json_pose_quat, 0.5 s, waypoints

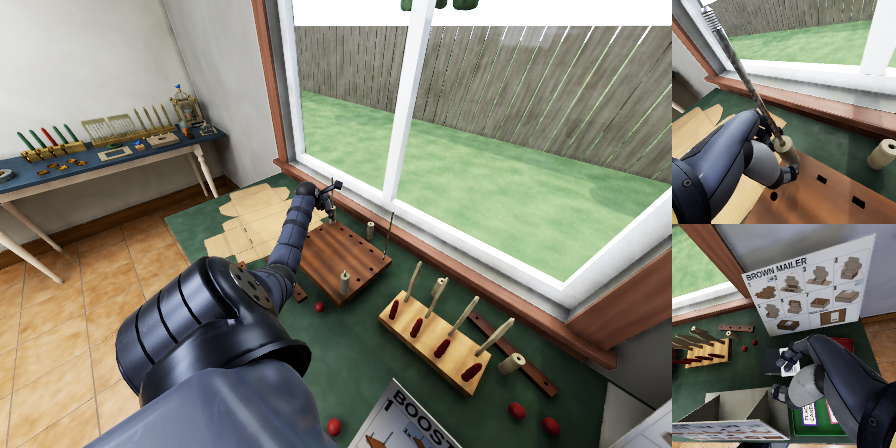R 375 -398 349, -20 73 -65, 85 -20 -49, 28, tips 15 25 124, 23 68 125, 7 68 126, -10 41 66, -21 39 60. L 545 652 109, 31 -19 -93, -56 -83 -2, 25, tips 16 -19 124, 15 -75 125, 7 -43 72, -10 -41 61, -22 -39 56. Base. Head 52 41. Camera 103 66 688, 47 59 -66, 78 -62 0
{"right": {"position": [0.375, -0.398, 0.349], "rotation": [0.399, -0.765, -0.490, -0.126], "gripper": 0.028, "thumb": [0.015, 0.025, 0.124], "index": [0.023, 0.068, 0.125], "middle": [0.007, 0.068, 0.126], "ring": [-0.010, 0.041, 0.066], "little": [-0.021, 0.039, 0.060]}, "left": {"position": [0.545, 0.652, 0.109], "rotation": [0.043, 0.939, -0.292, 0.179], "gripper": 0.025, "thumb": [0.016, -0.019, 0.124], "index": [0.015, -0.075, 0.125], "middle": [0.007, -0.043, 0.072], "ring": [-0.010, -0.041, 0.061], "little": [-0.022, -0.039, 0.056]}, "base": [0.000, 0.000, 0.000], "head": [0.901, 0.715]}

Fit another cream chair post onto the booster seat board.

{"right": {"gripper": 0.027, "little": [-0.021, 0.039, 0.059]}, "left": {"position": [0.540, 0.655, 0.122], "thumb": [0.015, -0.019, 0.124], "middle": [0.006, -0.044, 0.074], "ring": [-0.010, -0.041, 0.065], "little": [-0.021, -0.039, 0.059]}, "head": [0.898, 0.715]}
